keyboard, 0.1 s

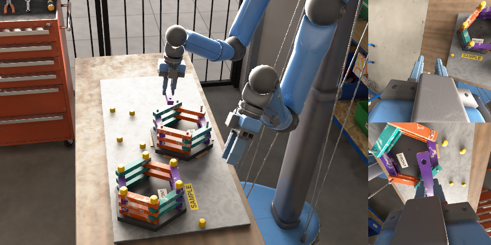R -21 932 1368, -11 99 -7, -98 -12 -15, 21. L 155 792 859, -33 84 -43, -19 39 90, 32. Base. Camera 2020, 3 62 78, 100 -4 0

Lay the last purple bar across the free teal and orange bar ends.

R> d22 f5 s3 x21
